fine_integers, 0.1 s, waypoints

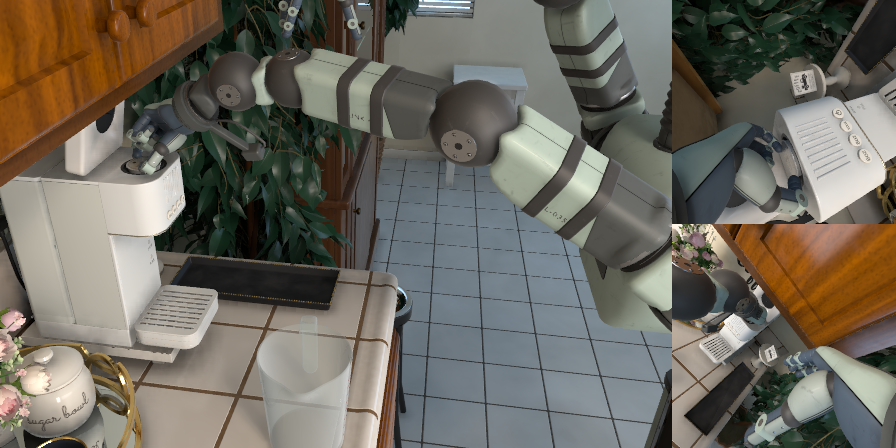R 536 -72 474, 0 0 -100, 100 0 0, 81, tips 13 -10 103, 18 89 104, 3 90 105, -11 90 102. L 766 76 319, 60 43 -67, -58 82 0, 23, tips 13 -15 91, 13 -65 92, 5 -38 54, -8 -36 48. Camera 367 820 678, 14 -86 -49, -99 -16 0
53585,-7199,47450,22206,22211,-53,8060,1252,-1033,10330,1776,8897,10428,330,8962,10529,-1055,8989,10218,76609,7579,31872,-7039,22207,3105,2313,1255,-1542,9128,1322,-6456,9199,543,-3773,5425,-814,-3561,4845

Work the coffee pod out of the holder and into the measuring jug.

53543,-7306,47423,22199,22207,-28,8060,1251,-1032,10330,1776,8897,10428,329,8961,10529,-1056,8988,10219,76323,7148,32312,-7116,22172,3128,808,1554,-3537,8333,1622,-4797,8545,543,-3775,5414,-815,-3561,4790
